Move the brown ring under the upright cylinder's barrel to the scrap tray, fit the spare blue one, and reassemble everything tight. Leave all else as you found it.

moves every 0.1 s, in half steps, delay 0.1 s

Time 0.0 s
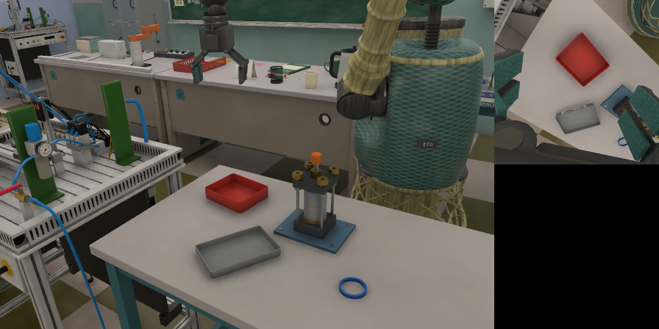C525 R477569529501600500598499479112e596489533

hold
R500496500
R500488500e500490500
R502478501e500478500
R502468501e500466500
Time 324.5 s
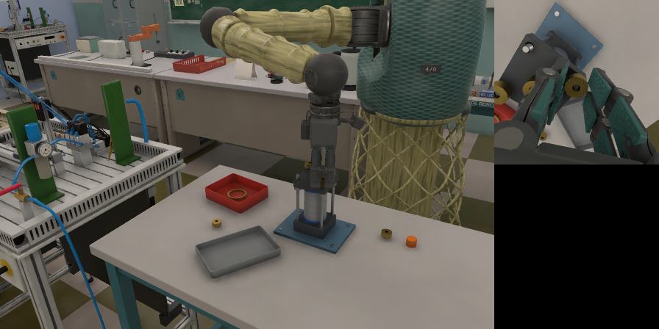C525 R535607458500600501479501402029e478537561

R506480499
R502464501500502500503
R495444504500494500500e498486506
R485430505500482500500e495482516
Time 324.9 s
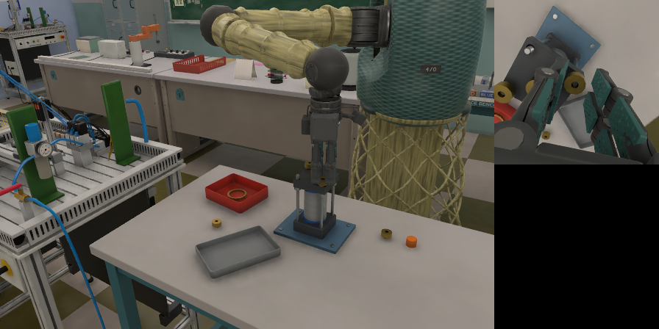C525 R536603458500600500476500403032e478535562

R458432513500456500500e489484528
R433444523500430500500e480494545
R416470529500418500500e475504556
R411498530500418500500e476508558
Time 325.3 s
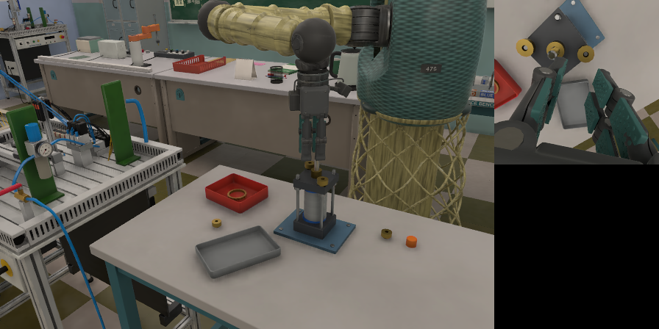C525 R525589461500600500515500401034e473533571

R409514529500416500503e477516557
R412520528500416500500e479520553
R414528530500416500500e483520548
R416534529499416502500e485522545
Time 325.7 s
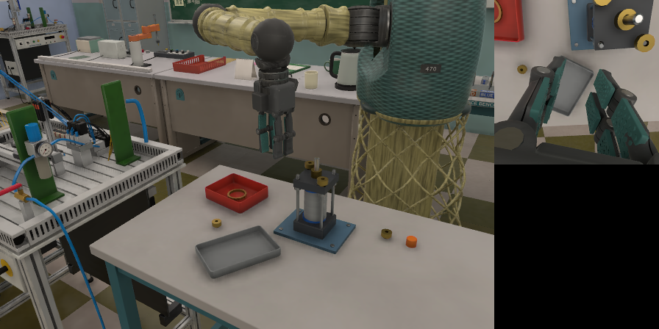C525 R507591467501600500564499423037e470535580

R418540527499418502500e487520542
R422548528500416500505e488522540
R426556526500414500500e490520537
R429566525499414502500e491522535
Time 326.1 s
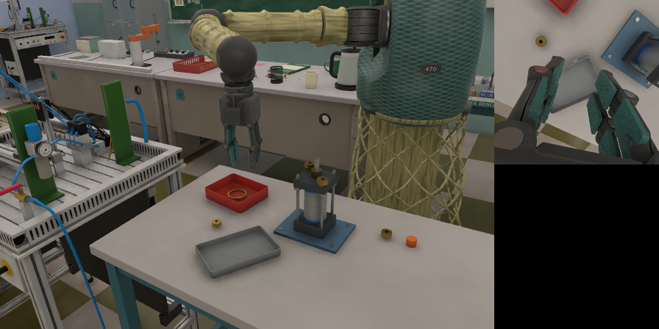C525 R489600473501600500597499476042e467540590

R438576522499412502500e494528524
R447584518499410502500
R462588514499418502500
R475588510499430502500
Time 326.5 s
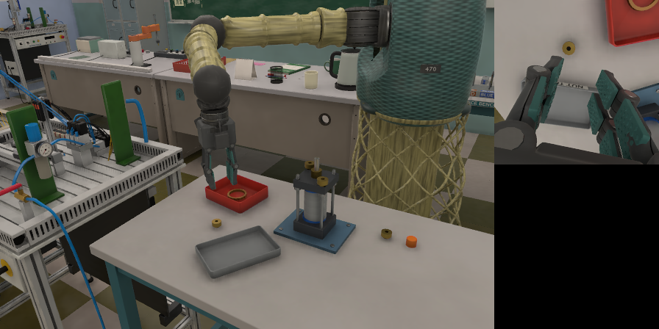C525 R473619478500600500588499548042e465546596

R489568505500454500500
R496546502500478500500
R500526500499492502500
R502516501
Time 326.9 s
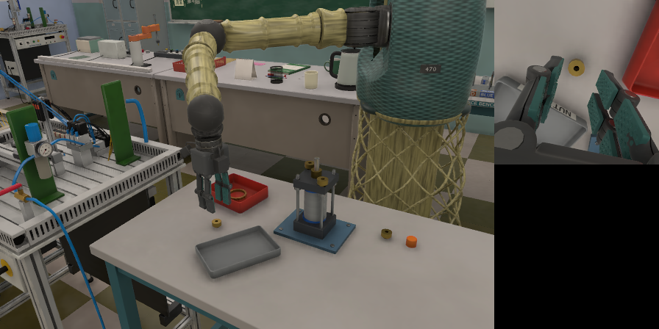C525 R471632479501600501571499571042e465548595

R502508501
R502502501500500500500
hold
hold
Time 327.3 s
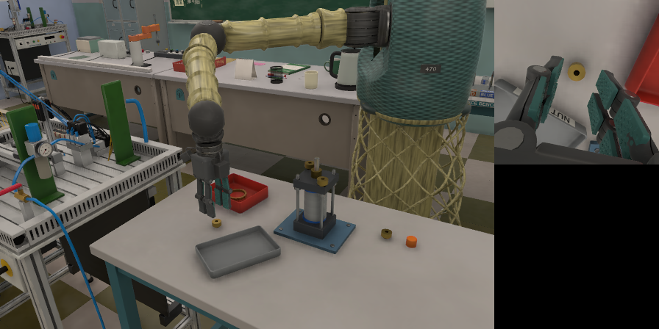C525 R471635479500600500570500572042e465549595

hold
hold
R503496499
hold
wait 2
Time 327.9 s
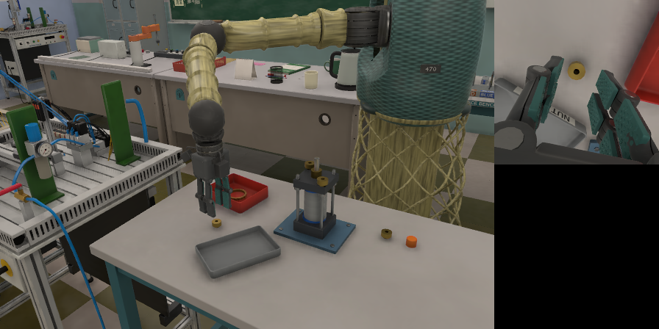C525 R471634479500600500570500571042e465549595

R502512501
R501526503
R501536503
R500538500e502518497
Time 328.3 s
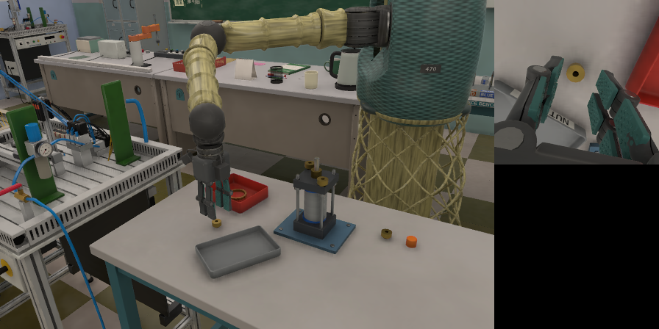C525 R471637479500600501570500571042e465549595

R502532501
R502524501
R503514499
R502508501
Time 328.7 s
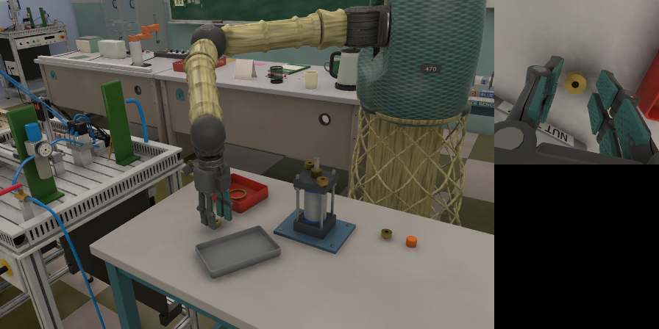C525 R471644480500600500570500572042e466552593

R500504500
hold
hold
R502498501500500500468
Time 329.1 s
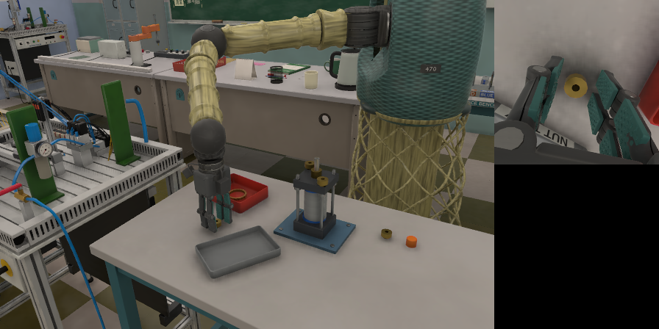C525 R471646479500600500570500571042e466552593

hold
hold
hold
hold
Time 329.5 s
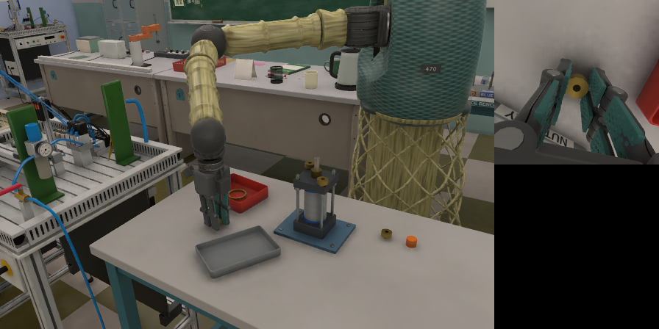C525 R471646480500600500570500572022e466552593

hold
R503480499
R503460499500494500500
R511432498500472500500
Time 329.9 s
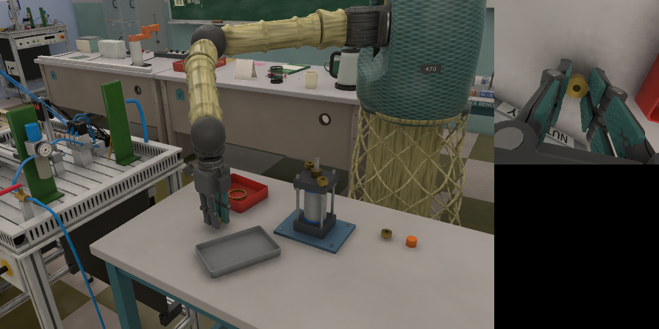C525 R471643479500600500570500572022e466552593

R519414496500446500500e497482512
R534406491500420500500e499482504
R545408489500402500500e500482500
R558412485500394500500
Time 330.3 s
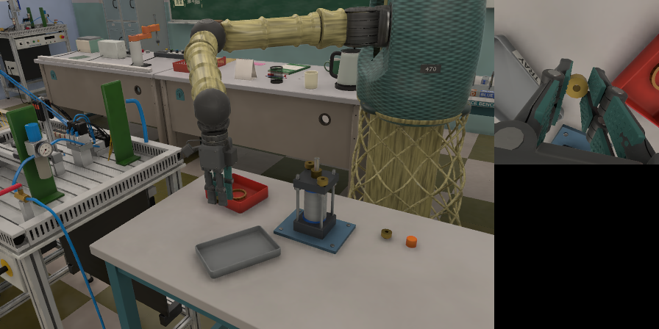C525 R476625478500600500529500596022e465548596

R564418482500392500500
R571424482500390500500
R576430483501392498500e507484471
R578432479501392498500e510484463
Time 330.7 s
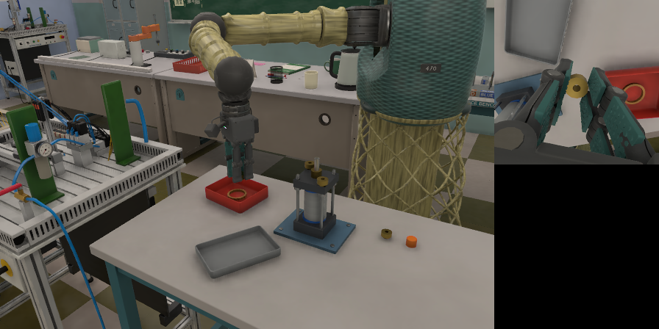C525 R490608475500600499450500587022e466542592

R581436479500392500500e511482462
R585438479500390500500e513478458
R585442479500392500500e514480457
R580452481500406500500e516482453
